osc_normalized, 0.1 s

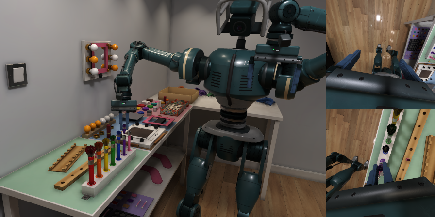R 349 -392 172, 23 20 -95, 62 -79 -1, 14. L 379 173 438, 0 0 -100, 0 -100 0, 110. Base. Camera 1166 226 556, -85 -45 -27, -48 88 5

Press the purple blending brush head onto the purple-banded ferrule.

[-0.001, -0.004, -0.024, 0.000, 0.000, 0.000, 1.00, 0.000, 0.000, 0.000, 0.000, 0.000, 0.000, -1.00, 0.000, 0.000, 0.000]
